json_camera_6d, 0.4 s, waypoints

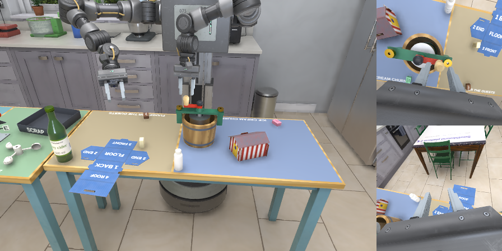R -277 -107 945, 25 90 -37, -95 16 -27, 42. L -8 -151 1109, -3 92 40, -99 -8 11, 41. Base. Camera 702, 1 -85 -52
{"right": {"position": [-0.277, -0.107, 0.945], "rotation": [0.183, -0.416, -0.891, -0.951, 0.156, -0.268], "gripper": 0.042}, "left": {"position": [-0.008, -0.151, 1.109], "rotation": [-0.133, 0.393, -0.910, -0.991, -0.077, 0.112], "gripper": 0.041}, "base": [0.000, 0.000, 0.000]}

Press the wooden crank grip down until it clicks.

{"right": {"position": [-0.277, -0.107, 0.945], "rotation": [0.184, -0.415, -0.891, -0.951, 0.155, -0.268], "gripper": 0.042}, "left": {"position": [-0.009, -0.150, 1.103], "rotation": [-0.133, 0.394, -0.910, -0.991, -0.076, 0.112], "gripper": 0.041}, "base": [0.000, 0.000, 0.000]}
